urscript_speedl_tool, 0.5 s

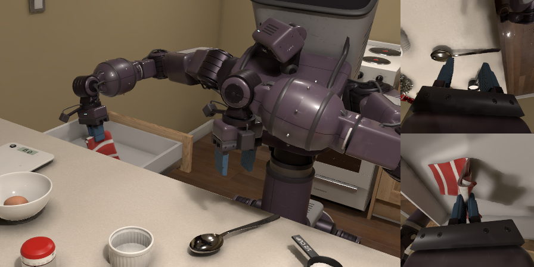R -303 661 1448, 22 97 -14, -77 26 59, 8. L 103 464 910, 1 100 -1, 91 0 41, 52. Camera 1525, 3 40 92, 100 -6 0

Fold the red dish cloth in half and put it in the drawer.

speedl(in_tool([0.000, 0.137, 0.082, 0.00, 0.00, 0.00]), a=5) # right
rq_move(243) # right
speedl(in_tool([0.000, 0.000, 0.000, 0.00, 0.00, 0.00]), a=5) # left
rq_move(115) # left
